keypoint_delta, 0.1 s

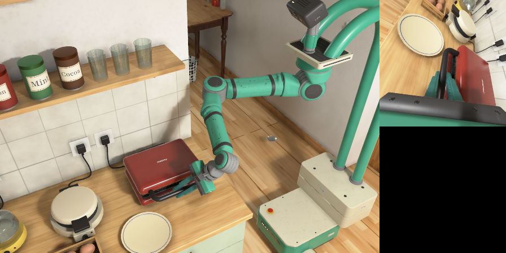R -79 1140 998, -69 71 11, -40 -51 77, 22. Camera 1225, -2 62 78, 100 3 0

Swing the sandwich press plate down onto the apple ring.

R500504501498498502502503495
